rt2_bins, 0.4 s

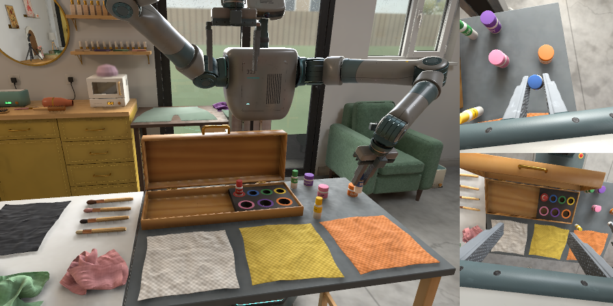R 405 -178 511, 0 0 -100, 0 100 0, 128. L 445 297 104, -42 0 -91, -2 100 0, 26. Base. Camera 1376 -341 600, -92 15 -36, 16 99 1

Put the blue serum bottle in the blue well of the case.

0 128 128 128 128 128 128 0 126 99 128 128 128 128 218 128 128 128
